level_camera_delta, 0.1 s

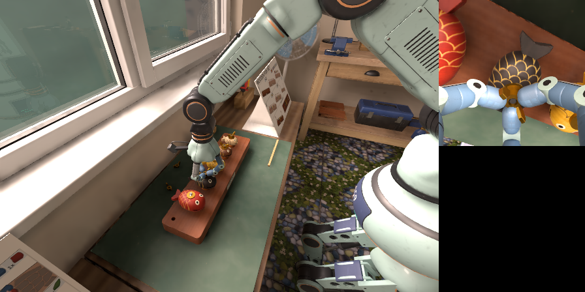R -49 479 448, 0 100 0, 46 0 89, 11, tips 0 -14 131, 14 7 132, -10 5 134. Base. Camera 592, -1 63 78, 100 1 0

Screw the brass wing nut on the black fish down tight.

R497500501500521500489t500515489i474485477m526490472 B500500500
